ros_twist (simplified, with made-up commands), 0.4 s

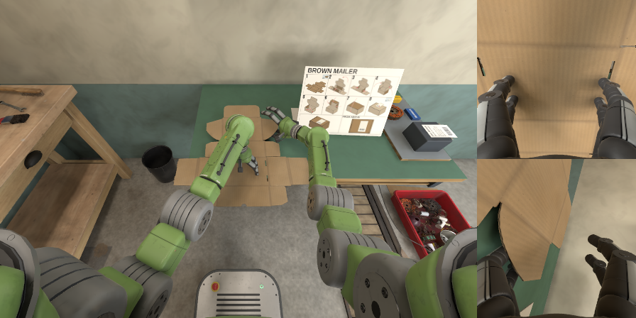R 778 -144 74, 71 63 -31, 15 29 95, 100, tips 18 -59 146, 18 58 147, -18 58 147, -18 -58 147. L 543 -5 16, 0 0 -100, -1 100 0, 126, tips 18 74 146, 18 -74 146, -18 -74 146, -18 75 146. Base. Head 0 54. Camera 107 -2 706, 58 0 -81, 0 -100 0

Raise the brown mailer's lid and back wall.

right_twist: {linear: {x: -0.048, y: 0.057, z: 0.036}, angular: {x: 0.09, y: -0.27, z: 0.27}}
right_gripper: {position: 0.099}
right_thumb: {thumb_x: 0.000, thumb_y: 0.000, thumb_z: 0.000}
right_index: {index_x: 0.000, index_y: 0.000, index_z: 0.000}
right_middle: {middle_x: 0.000, middle_y: 0.000, middle_z: 0.000}
right_ring: {ring_x: 0.000, ring_y: 0.000, ring_z: 0.000}
left_twist: {linear: {x: 0.000, y: 0.000, z: 0.000}, angular: {x: 0.00, y: 0.00, z: 0.00}}
left_gripper: {position: 0.126}
left_thumb: {thumb_x: 0.003, thumb_y: 0.001, thumb_z: 0.002}
left_index: {index_x: 0.000, index_y: 0.000, index_z: 0.003}
left_middle: {middle_x: 0.000, middle_y: 0.000, middle_z: 0.000}
left_ring: {ring_x: 0.000, ring_y: -0.003, ring_z: 0.002}
cmd_vel: {linear: {x: 0.000, y: 0.000}, angular: {z: 0.000}}
head: {pan: 0.00, tilt: 0.00}
